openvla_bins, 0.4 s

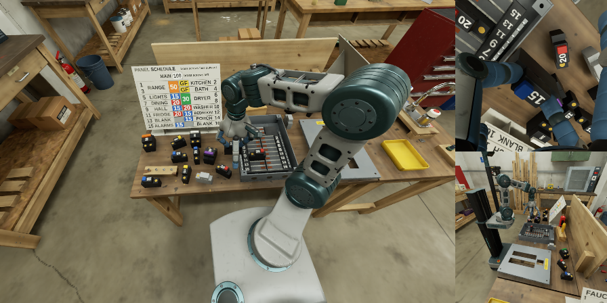R 27 -30 687, 0 56 83, -100 1 -1, 34, tips 0 -25 156, 98 0 156, 0 27 156, -97 0 156. Base. Head -9 55. Camera 736, 0 -57 -82

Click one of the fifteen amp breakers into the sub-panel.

204 143 131 129 122 120 30 128 128 128 128 128 128 128 128 128 128 128 128 128 128 128 128 128
